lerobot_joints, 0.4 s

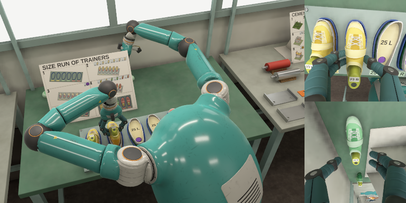R joints 114 61 -68 59 103 -81 -124, 698 -228 112, 19 31 -93, -85 53 0, 68, tips 0 -43 145, 12 42 147, -12 42 147. L joints 117 60 -66 129 -78 94 -24, 378 91 86, 1 0 -100, -49 -87 -1, 35, tips 0 26 144, 12 -27 146, -12 -26 146. Torso joints 348. Base. Camera -340 557 1015, 53 -52 -67, -72 -70 -2
{"right_j1.pos": 114.3, "right_j2.pos": 61.0, "right_j3.pos": -67.8, "right_j4.pos": 59.2, "right_j5.pos": 103.3, "right_j6.pos": -81.1, "right_j7.pos": -123.8, "right_grip.pos": 54, "right_thumb_x.pos": 0.0, "right_thumb_y.pos": -43.0, "right_thumb_z.pos": 145.3, "right_index_x.pos": 11.5, "right_index_y.pos": 41.9, "right_index_z.pos": 146.6, "right_middle_x.pos": -11.5, "right_middle_y.pos": 41.7, "right_middle_z.pos": 146.6, "left_j1.pos": 116.9, "left_j2.pos": 60.2, "left_j3.pos": -65.9, "left_j4.pos": 128.5, "left_j5.pos": -78.3, "left_j6.pos": 93.8, "left_j7.pos": -23.9, "left_grip.pos": 28, "left_thumb_x.pos": 0.0, "left_thumb_y.pos": 25.8, "left_thumb_z.pos": 144.4, "left_index_x.pos": 11.5, "left_index_y.pos": -27.0, "left_index_z.pos": 146.3, "left_middle_x.pos": -11.5, "left_middle_y.pos": -25.5, "left_middle_z.pos": 146.2, "t1.pos": 348.2, "forward.pos": 0.0, "left.pos": 0.0, "turn_left.pos": 0.0}

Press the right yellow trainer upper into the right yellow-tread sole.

{"right_j1.pos": 114.3, "right_j2.pos": 61.0, "right_j3.pos": -67.8, "right_j4.pos": 59.2, "right_j5.pos": 103.3, "right_j6.pos": -81.1, "right_j7.pos": -123.8, "right_grip.pos": 54, "right_thumb_x.pos": 0.0, "right_thumb_y.pos": -42.6, "right_thumb_z.pos": 145.3, "right_index_x.pos": 11.5, "right_index_y.pos": 42.2, "right_index_z.pos": 146.6, "right_middle_x.pos": -11.5, "right_middle_y.pos": 42.1, "right_middle_z.pos": 146.6, "left_j1.pos": 115.7, "left_j2.pos": 60.0, "left_j3.pos": -66.5, "left_j4.pos": 128.7, "left_j5.pos": -79.9, "left_j6.pos": 92.7, "left_j7.pos": -22.6, "left_grip.pos": 16, "left_thumb_x.pos": 0.0, "left_thumb_y.pos": -5.2, "left_thumb_z.pos": 131.4, "left_index_x.pos": 11.5, "left_index_y.pos": 0.8, "left_index_z.pos": 135.4, "left_middle_x.pos": -11.5, "left_middle_y.pos": 0.4, "left_middle_z.pos": 136.3, "t1.pos": 348.2, "forward.pos": 0.0, "left.pos": 0.0, "turn_left.pos": 0.0}
